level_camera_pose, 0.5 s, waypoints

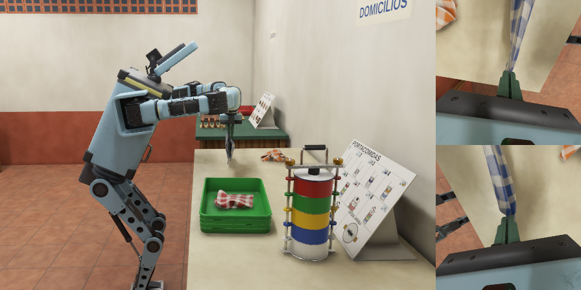R 65 414 1750, -1 100 1, 100 1 3, 2. L 58 412 1972, 0 100 0, -100 0 -3, 2. Base. Camera 580, 0 25 97, 100 0 0
R516603687499600501600501503002 L514603743500600500400500497002 B500500500

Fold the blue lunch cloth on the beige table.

R524603670500600500600500503001 L522602725500600500400500497000
